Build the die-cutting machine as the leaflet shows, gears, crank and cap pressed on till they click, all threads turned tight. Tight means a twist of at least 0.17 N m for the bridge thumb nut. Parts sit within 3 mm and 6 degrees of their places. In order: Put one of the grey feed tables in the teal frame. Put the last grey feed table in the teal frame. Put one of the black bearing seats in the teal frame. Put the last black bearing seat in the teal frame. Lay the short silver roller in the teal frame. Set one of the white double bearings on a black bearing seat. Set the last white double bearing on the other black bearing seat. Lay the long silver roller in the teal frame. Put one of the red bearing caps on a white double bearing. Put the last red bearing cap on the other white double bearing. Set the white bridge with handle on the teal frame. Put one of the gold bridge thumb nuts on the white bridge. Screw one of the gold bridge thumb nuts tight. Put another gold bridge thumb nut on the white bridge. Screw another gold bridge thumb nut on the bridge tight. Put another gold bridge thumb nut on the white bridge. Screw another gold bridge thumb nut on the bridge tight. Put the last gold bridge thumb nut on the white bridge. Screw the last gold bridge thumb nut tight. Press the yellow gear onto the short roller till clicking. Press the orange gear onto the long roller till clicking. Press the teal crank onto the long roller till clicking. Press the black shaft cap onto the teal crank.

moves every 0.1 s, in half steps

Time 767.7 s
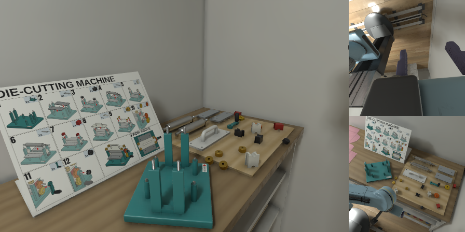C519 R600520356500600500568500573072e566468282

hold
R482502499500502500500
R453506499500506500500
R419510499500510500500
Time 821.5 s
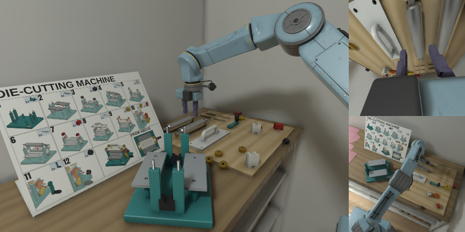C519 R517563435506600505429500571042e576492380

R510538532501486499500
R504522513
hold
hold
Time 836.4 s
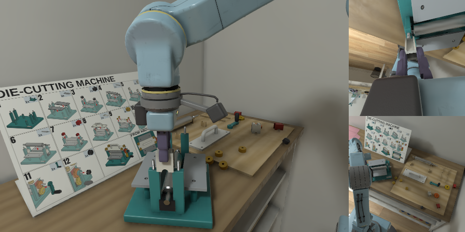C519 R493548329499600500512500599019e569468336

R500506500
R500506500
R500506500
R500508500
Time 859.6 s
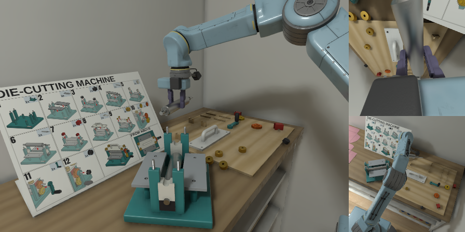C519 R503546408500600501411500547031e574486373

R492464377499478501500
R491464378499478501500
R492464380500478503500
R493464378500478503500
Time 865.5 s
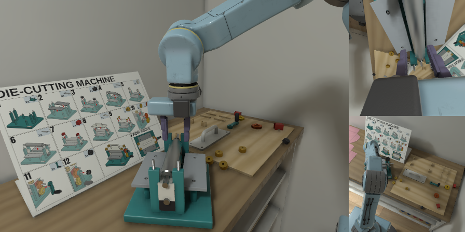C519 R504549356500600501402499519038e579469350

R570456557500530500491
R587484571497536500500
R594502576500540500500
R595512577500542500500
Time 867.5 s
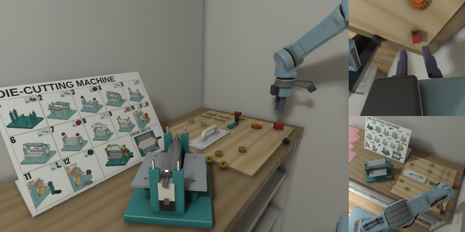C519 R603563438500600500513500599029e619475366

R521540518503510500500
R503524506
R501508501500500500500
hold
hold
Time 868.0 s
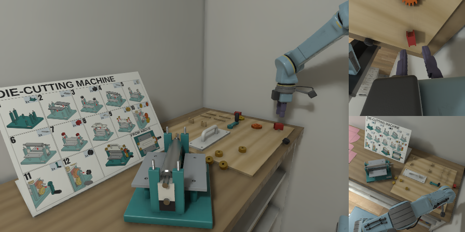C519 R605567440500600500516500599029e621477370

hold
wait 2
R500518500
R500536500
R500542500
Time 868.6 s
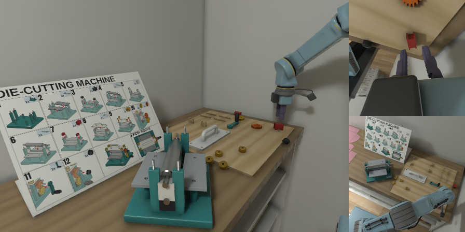C519 R605570440500600500516500599029e621479371

R500536500501500501500
R501526501
R503518503
R500510503
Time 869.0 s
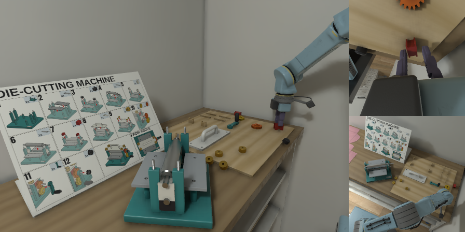C519 R605577440500600501516499599029e622481374

hold
R500500500
R501500499500500500485
hold
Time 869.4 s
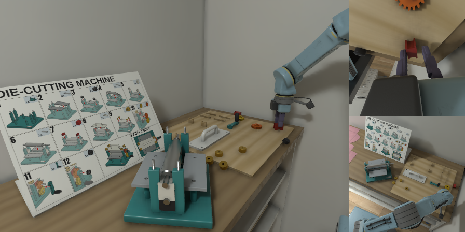C519 R605578440500600501516499599027e622481374

hold
hold
hold
hold
R500500500500500500494
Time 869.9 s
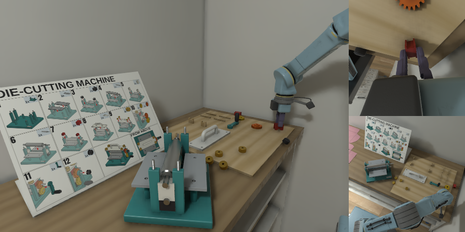C519 R605578440500600501516499599019e622481374

hold
hold
hold
hold
R493480496
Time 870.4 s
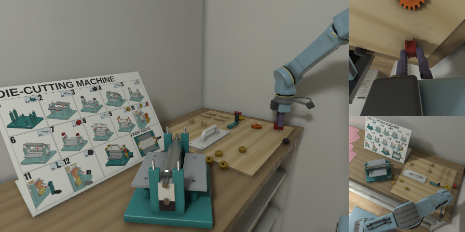C519 R605577440500600501516499599018e622481374

R480458489
R452448469
R426450453
R406452441
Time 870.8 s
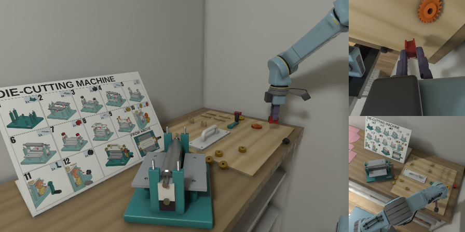C519 R592566432500600501516499599019e616475366

R399456437
R398460436
R396462434499498501500
R398462436
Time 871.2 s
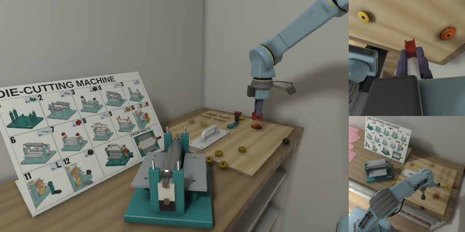C519 R570558417499600501515499599019e606468356

R399460434
R396460434e470488468
R396460434500498500500e472492475
R398460436
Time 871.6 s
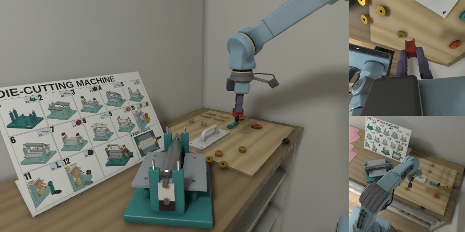C519 R547549403499600501514499599019e599465348

R398460436
R398462436
R399462437
R398462436500498500500
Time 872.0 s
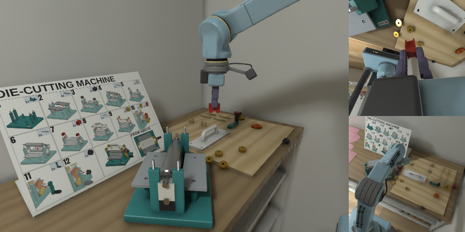C519 R524540388499600501514499599019e591464345

R398464436
R402474437
R410490443
R428516454
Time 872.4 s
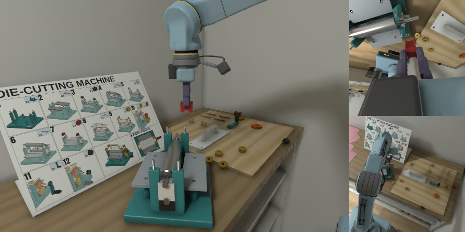C519 R504536374499600501513499599019e580467345

R447542468
R473554485
R491550494
R499530499e497506514
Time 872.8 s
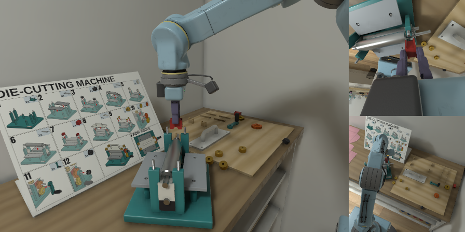C519 R498546371499600501513499599019e574471348

R500510500500498500500
hold
hold
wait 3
R500502500
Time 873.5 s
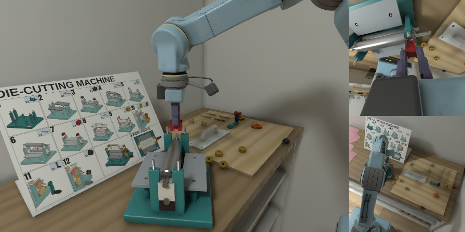C519 R498547371499600501512499599019e574471349

R500506500
R499510501
R499510501
R500510500
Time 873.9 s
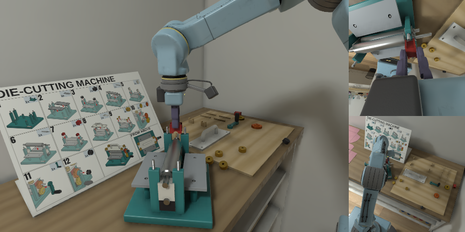C519 R498549371500600501512499599019e573472350

R499508499
R500506500
R500504500
R500504500
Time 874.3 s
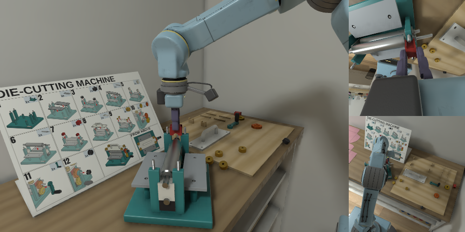C519 R498550371499600501512499599019e573472350

R500508500
R500510500
R500508500
R500508500
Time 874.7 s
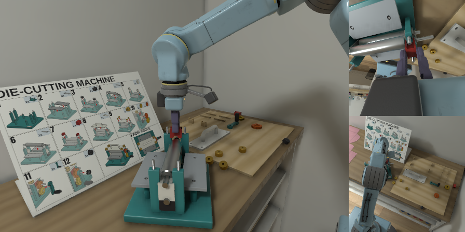C519 R498552371499600501512499599019e572472351

R500510500
R500512500
R500510500
R500508500
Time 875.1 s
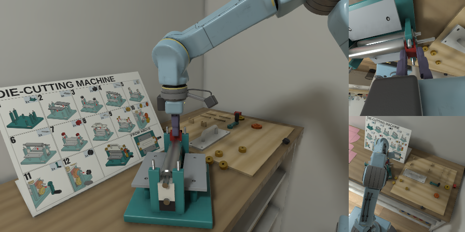C519 R498554371500600501512499599019e572473351

R500508500
R500508500
R500506500
R500506500
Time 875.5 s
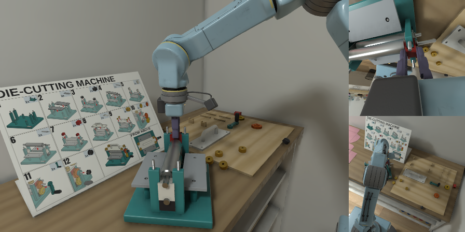C519 R498556371500600501512499599019e571473352

R500506500
hold
R500500500
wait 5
R500500500500500500510
R500500500500500500507
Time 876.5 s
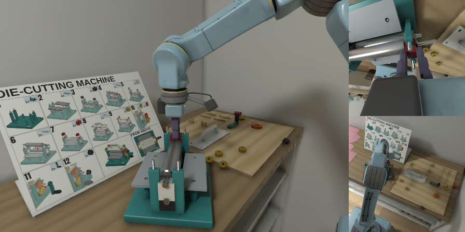C519 R498556371500600501512499599020e571473352

hold
hold
hold
hold
R500482497
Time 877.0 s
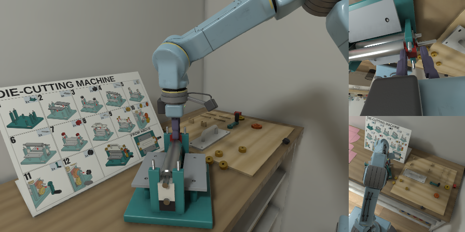C519 R498556371500600501512499599026e571473352

R500460497500502500500
R506438506500506500500
R514428523503510500500
R530444549507522499500
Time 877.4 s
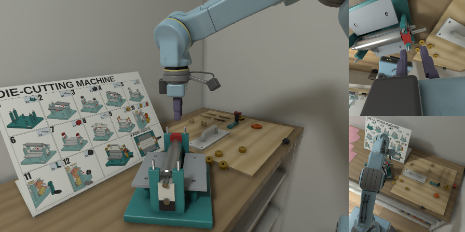C519 R501542374499600503519497598026e575470348

R544470572508536497516
R556500594508544497500
R564518606511550497500
R567528608511552497500
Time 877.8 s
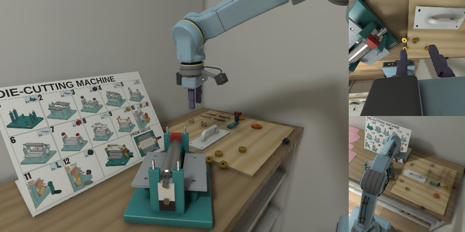C519 R513543396504599510551490585042e578469350

R566530607513552498500
R567530608514552500500e510514535
R567528608516552501500e509518540
R569530610516552501500e506520540
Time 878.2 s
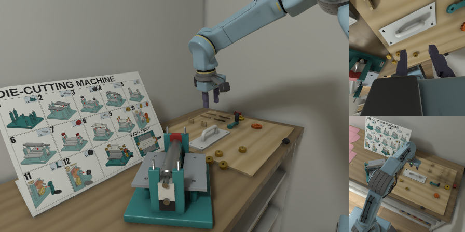C519 R528549420509598517580483557042e580473357

R566530607517550503500e503524540
R566528607518550504500
R567528608518550504500
R567528608520550505500
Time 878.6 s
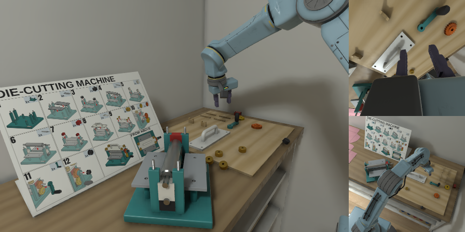C519 R543556444514596526596480519042e580479367

R566530607518550507500
R567528608520550508500
R567528608521548510500
R566528607521548510500e508556558
